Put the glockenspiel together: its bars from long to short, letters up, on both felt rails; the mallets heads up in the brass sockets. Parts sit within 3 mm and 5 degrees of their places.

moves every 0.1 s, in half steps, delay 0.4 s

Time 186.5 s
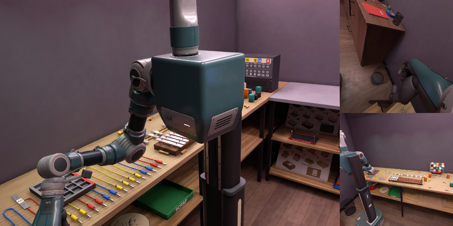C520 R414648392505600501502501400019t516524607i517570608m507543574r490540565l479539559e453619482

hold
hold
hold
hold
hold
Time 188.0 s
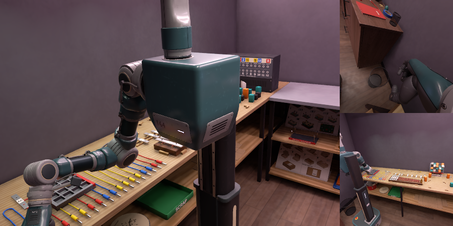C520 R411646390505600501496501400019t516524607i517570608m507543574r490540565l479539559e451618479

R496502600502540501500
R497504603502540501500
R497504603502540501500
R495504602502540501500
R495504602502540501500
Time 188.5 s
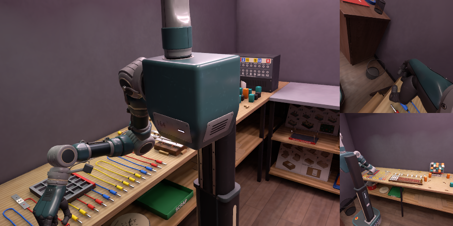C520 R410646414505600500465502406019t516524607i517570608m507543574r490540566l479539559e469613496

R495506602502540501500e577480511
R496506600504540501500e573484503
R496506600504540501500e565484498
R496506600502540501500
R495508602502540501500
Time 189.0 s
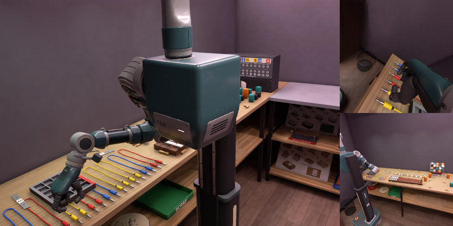C520 R408647441504600499434502425019t516524607i517570608m507543574r490540566l479539559e491607503

R496508600502540501500
R494508600502540501500
R494506600502540501500
R496508600504540501500
R496508600504540501500
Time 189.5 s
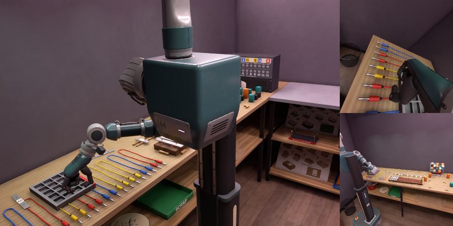C520 R407649471503600498410502457019t516524607i517570608m507543574r490540566l479539559e506602502

R494508600502540501500
R492508599502540501500
R494508600502540501500
R495508598503540499500e486514491
R495508598503540499500
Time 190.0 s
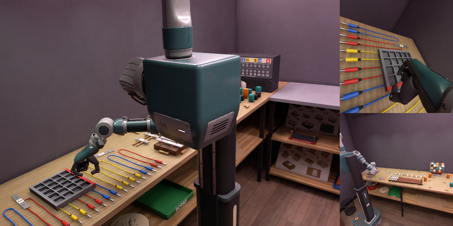C520 R405651495502600498401502488019t516524607i517570608m507543574r490540566l479539559e511602500

R495510598502540501500
R494510600504540501500
R494510600504540501500
R494510600502540501500
R495512598502540501500
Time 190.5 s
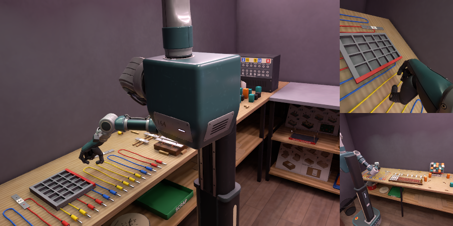C520 R404654522501600498403502525019t516524607i517570608m507543574r490540566l479539559e508604498

R493512595503538499500
R494512589503536499500
R495512579504532501500
R495512562504526501500
R496510547502520501500
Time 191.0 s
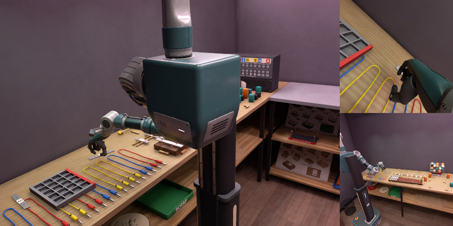C520 R402657548500600498418501557019t516524607i517570608m507543574r490540566l479539559e498607500

R497508531503514499500
R500508519503508499500
R500504506
hold
R499498497
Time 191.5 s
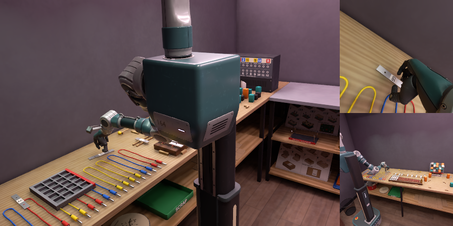C520 R401660565500600499432501574019t516524607i517570608m507543574r490540566l479539559e489608502

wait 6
R498498495
hold
hold
hold
R501492498
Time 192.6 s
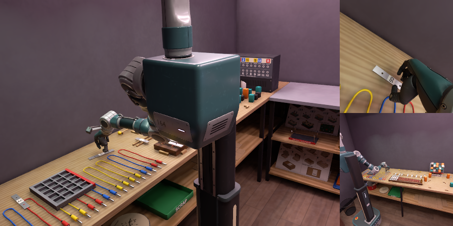C520 R401661566500600500433500575019t516524607i517570608m507543574r490540566l479539559e488608502

R501488498
R501486498
R499486497
R499490497
hold
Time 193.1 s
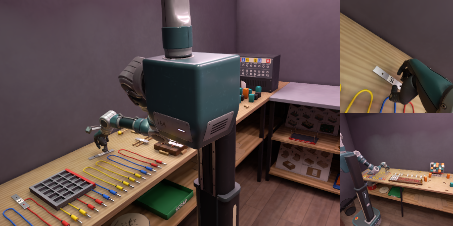C520 R401660566500600500433500575019t516524607i517570608m507543574r490540566l479539559e488608502

hold
B499500500
B496499500
B490498500
B482497500
B474496500
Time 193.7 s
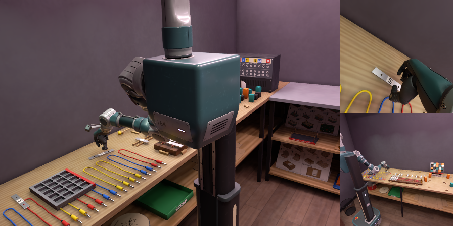C520 R401658566500600500433500575019t516524607i517570608m507543574r490540566l479539559e488607503

B467495500
B460493500
B455492500
B450491500
B446491500
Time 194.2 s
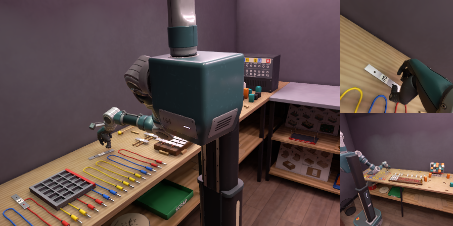C520 R407658573500600500433500575019t516524607i517570608m507543574r490540566l479539559e494607511

B443491500
B441491500
B440490500
B439490500
B440490500
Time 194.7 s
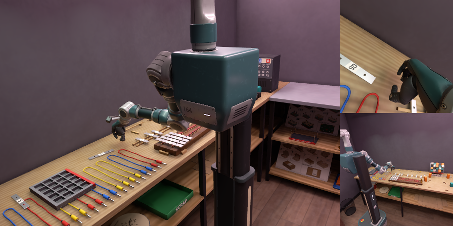C520 R423658595500600500433500574019t516524607i517570608m507543574r490540566l479539559e511607532

B441490500
B444490500
B447491500
B452492500
B457493500
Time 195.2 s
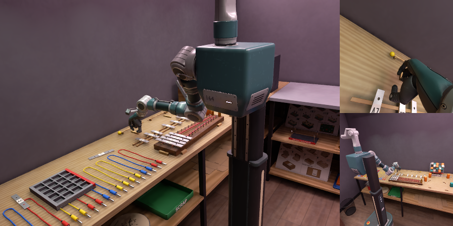C520 R444658620500600500433500575019t516524607i517570608m507543574r490540566l479539559e531607557

B463494500
B469495500
B476496500
B484497500
B492499500
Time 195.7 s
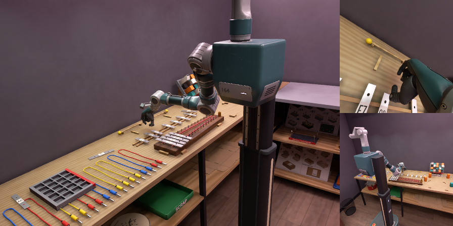C520 R459658640500600500433500575019t516524607i517570608m507543574r490540566l479539559e546607577

hold
hold
hold
hold
hold
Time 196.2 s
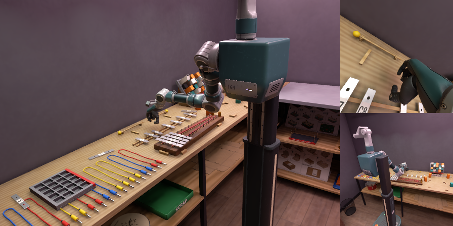C520 R464658645500600500433500575019t516524607i517570608m507543574r490540566l479539559e551607583

hold
hold
hold
R496494492
R490490486
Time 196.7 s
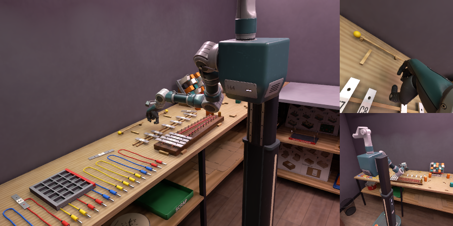C520 R464658645500600500433500575019t516524607i517570608m507543574r490540566l479539559e551607582

R480488472
R468488459
R453488441500502500500
R443490428
R436492418
R432496412
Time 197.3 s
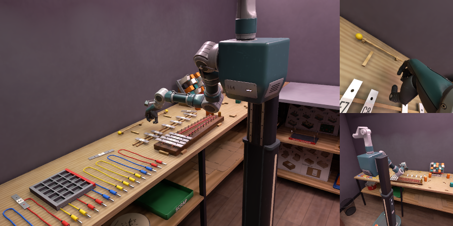C520 R461656642500600500433500575019t516524607i517570608m507543574r490540566l479539559e549608581

R431498409500502500500
R428498410
R428498410
R430502411500502500500
R432504410
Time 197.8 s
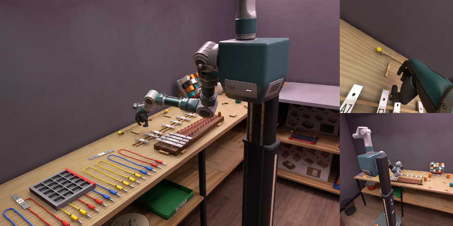C520 R445655622500600500434500575019t516524607i517570608m507543574r490540566l479539559e539614574

R431502409e435504468
R430502411500500500500
R432506412500502500500
R432506412
R434508412
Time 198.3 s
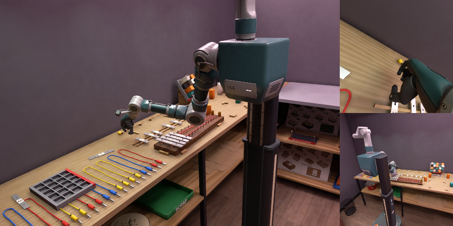C520 R426655600500600500436500577019t516524607i517570608m507543574r490540566l479539559e523618565

R441508421
R448510430500502500500
R458510445
R469510457
R482510472
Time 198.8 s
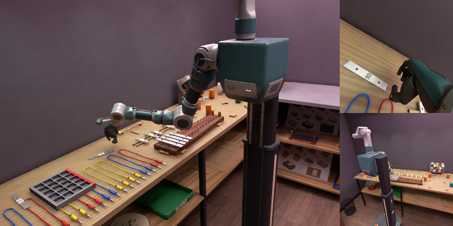C520 R408657577500600500437500577019t516524607i517570608m507543574r490540566l479539559e507617553

R493510485
R498506493
hold
hold
hold
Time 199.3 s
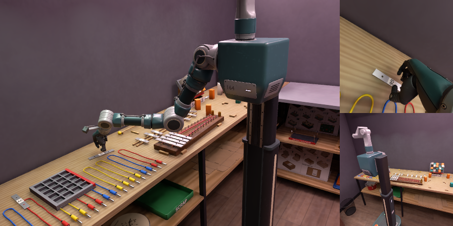C520 R399660566501600501438500578019t516524607i517570608m507543574r490540566l479539559e499615546

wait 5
R504498501
hold
hold
hold
R506502502
R508508503
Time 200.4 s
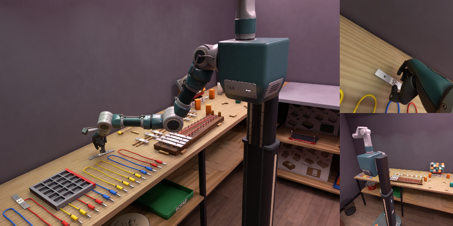C520 R399661565500600500437500578019t516524607i517570608m507543574r490540566l479539559e499615546

R509518505
R509522505
R507520505
R506516502
R503512499
R503506499
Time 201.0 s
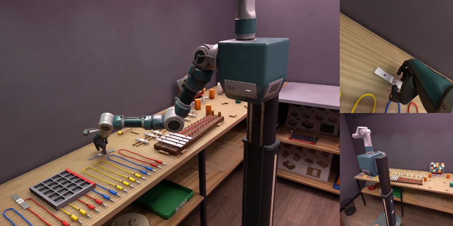C520 R400664566500600500437500578019t516524607i517570608m507543574r490540566l479539559e500616546

R503502499
hold
hold
hold
hold
